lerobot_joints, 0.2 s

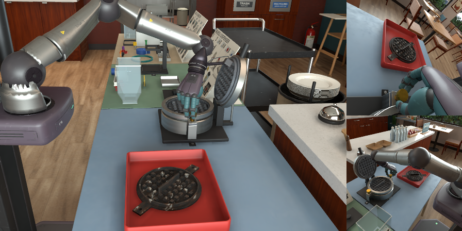R joints -51 65 -53 68 17 86 119, 559 129 110, 0 0 -100, -40 -92 0, 23, tips 15 30 124, 24 67 125, 6 68 124, -10 43 56, -22 42 51. Torso joints 636. Base. Camera 468 -865 581, 2 90 -44, 100 -1 2
{"j1.pos": -50.9, "j2.pos": 64.8, "j3.pos": -53.2, "j4.pos": 68.4, "j5.pos": 16.8, "j6.pos": 85.9, "j7.pos": 119.2, "grip.pos": 24, "thumb_x.pos": 14.8, "thumb_y.pos": 29.7, "thumb_z.pos": 124.0, "index_x.pos": 24.0, "index_y.pos": 67.3, "index_z.pos": 124.9, "middle_x.pos": 6.2, "middle_y.pos": 67.7, "middle_z.pos": 124.3, "ring_x.pos": -10.2, "ring_y.pos": 42.9, "ring_z.pos": 55.9, "little_x.pos": -22.0, "little_y.pos": 42.0, "little_z.pos": 50.9, "t1.pos": 636.3, "forward.pos": 0.0, "left.pos": 0.0, "turn_left.pos": 0.0}

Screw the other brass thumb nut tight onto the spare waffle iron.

{"j1.pos": -57.1, "j2.pos": 59.7, "j3.pos": -52.5, "j4.pos": 79.7, "j5.pos": 9.2, "j6.pos": 68.4, "j7.pos": 103.2, "grip.pos": 31, "thumb_x.pos": 14.9, "thumb_y.pos": 26.3, "thumb_z.pos": 123.9, "index_x.pos": 24.0, "index_y.pos": 70.2, "index_z.pos": 124.8, "middle_x.pos": 6.2, "middle_y.pos": 70.7, "middle_z.pos": 124.3, "ring_x.pos": -10.5, "ring_y.pos": 42.4, "ring_z.pos": 55.7, "little_x.pos": -21.4, "little_y.pos": 41.6, "little_z.pos": 51.2, "t1.pos": 636.3, "forward.pos": 0.0, "left.pos": 0.0, "turn_left.pos": 0.0}
